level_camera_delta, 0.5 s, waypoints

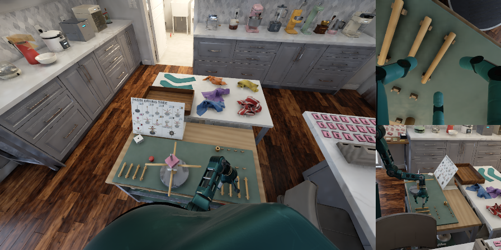R 213 856 273, 0 100 0, -99 0 16, 76, tips 0 -46 152, 40 23 152, -40 23 153. Base. Head -35 50. Camera 935, 0 77 64, 100 0 0

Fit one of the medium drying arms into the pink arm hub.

R500510500500500500475t500514500i489493500m513493500 B500500500
